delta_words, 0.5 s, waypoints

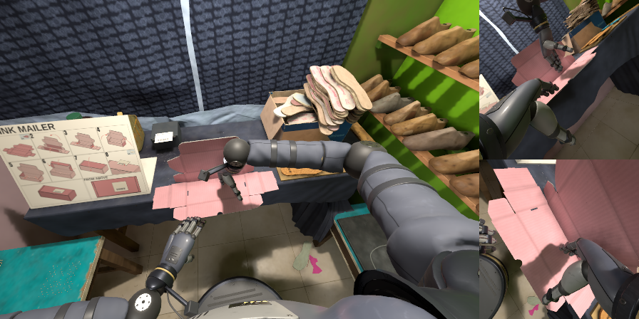R -31 569 338, 23 94 -27, -54 35 77, 96, tips 15 -13 123, 21 105 124, 4 106 126, -12 107 122, -28 104 102. L -141 629 181, 16 85 50, -25 52 -81, 96, tips 15 12 123, 21 -106 124, 4 -106 125, -13 -107 122, -28 -104 102. Base. Head -10 50. Camera 1375, 0 77 64, 100 0 0

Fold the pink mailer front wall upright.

R left 2 down 29 near 1 tipaway 0t500500500i500501500m500500500r500500500l500500500 L right 10 down 66 near 1 tipaway 10 ccw 4 tipright 3t500500500i500500500m500500500r500500500l500500500
